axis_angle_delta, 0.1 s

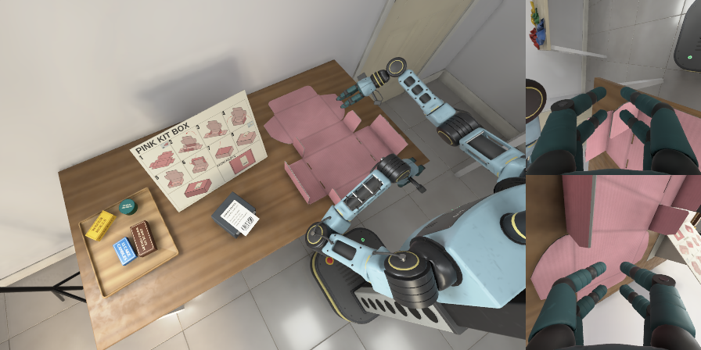R 673 -110 110, 23 67 -70, -23 74 63, 17, tips 19 -17 131, 19 17 131, -19 17 131, -19 -17 131. L 285 -117 116, -10 -71 -70, -12 70 -70, 18, tips 19 17 131, 19 -17 131, -19 -16 131, -19 17 131. Base. Camera 225 535 898, 36 -21 -91, -48 -88 1

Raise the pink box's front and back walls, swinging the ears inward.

right position: 0.5 0.4 -2.5; rotation: 0.19 -0.97 -0.13 1.4; gripper: 1.7; thumb: 0.0 -0.1 0.0; index: 0.0 0.0 0.0; middle: 0.0 0.0 0.0; ring: 0.0 -0.1 0.1
left position: -2.1 -4.3 -3.0; rotation: -0.96 0.28 0.02 2.7; thumb: 0.0 0.0 0.0; index: 0.0 0.0 0.0; middle: 0.0 -0.1 0.0; ring: 0.0 0.0 0.0
base: 0.0 0.0 0.0
